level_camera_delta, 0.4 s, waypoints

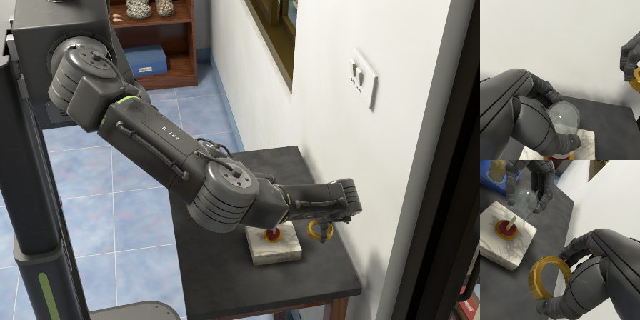R 184 929 930, 0 100 0, -1 0 100, 49, tips 13 9 105, 17 71 105, 4 70 105, -11 62 102, -23 65 92. L 87 957 1029, 45 72 -53, -76 1 -65, 33, tips 12 -15 105, 18 -59 106, 4 -62 106, -11 -58 102, -23 -56 92. Base. Camera 1088, 0 62 79, 100 0 0

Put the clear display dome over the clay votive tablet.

R500500500500499500486t502535491i500479497m502487497r500498499l500500500 L499534499502500501485t500483497i500508498m500506499r500503499l500500500 B500499500
